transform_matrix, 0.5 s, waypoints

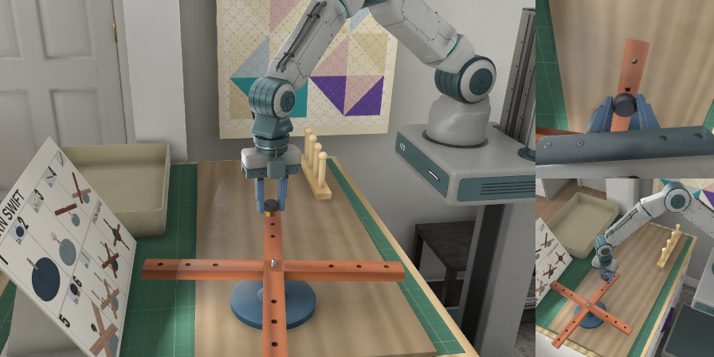R 586 266 941, 0 1 -100, -99 -13 0, 32. Base. Camera 734 1203 1418, -14 -91 -40, -99 14 1
matrix: 0.133 -0.991 -0.005 0.586 -0.991 -0.134 0.011 0.266 -0.011 0.003 -1.000 0.941; gripper: 0.032
base: 0.000 0.000 0.000

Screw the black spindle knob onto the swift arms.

matrix: 0.282 -0.959 0.004 0.601 -0.959 -0.282 0.013 0.386 -0.011 -0.007 -1.000 0.945; gripper: 0.000
